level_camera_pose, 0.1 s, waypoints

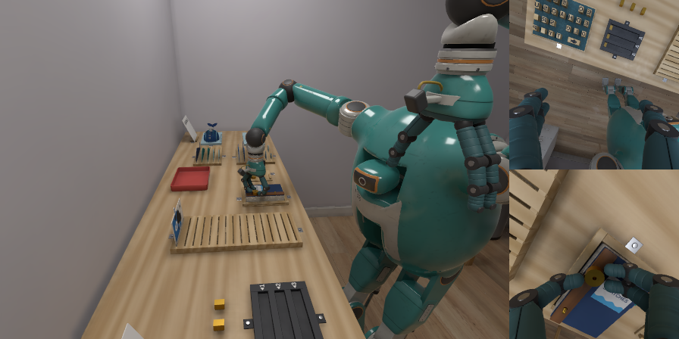R 7 537 992, 1 100 1, -70 0 72, 25, tips 0 -22 129, 12 21 131, -12 20 131. L 266 175 380, 0 100 0, -34 0 94, 126, tips 0 75 145, 12 -74 147, -12 -74 147. Base. Camera 580, 0 40 92, 100 0 0
R502634498501600501430500572025t500500500i500500500m500500500 L567544345500600500466500594126t500500500i500500500m500500500 B500500500

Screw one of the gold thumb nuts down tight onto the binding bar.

R502634498501600501400501509024i500499500m500501500 L567543345500600500466500594126
